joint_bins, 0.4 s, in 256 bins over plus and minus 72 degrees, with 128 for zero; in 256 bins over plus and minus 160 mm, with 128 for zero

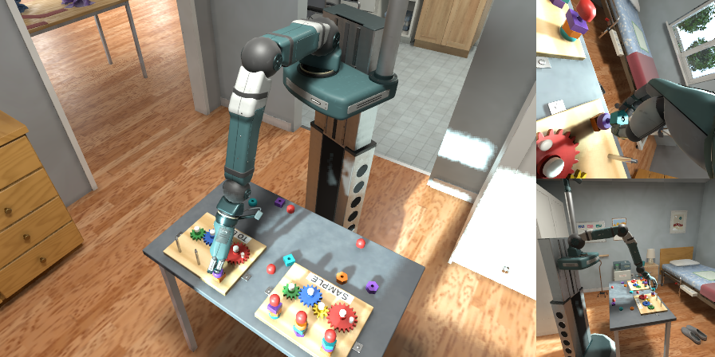R joints -23 73 89 -22 -27, 616 235 96, 21 -21 -96, 71 70 0, 27, tips 15 24 124, 21 66 126, 4 66 126. Torso joints 859. Base. Camera 852 863 1020, -42 -61 -67, -82 57 -2

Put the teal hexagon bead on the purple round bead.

127 134 125 123 119 32 128 128 128 128 128 128 128 128 128 128 128 128 128
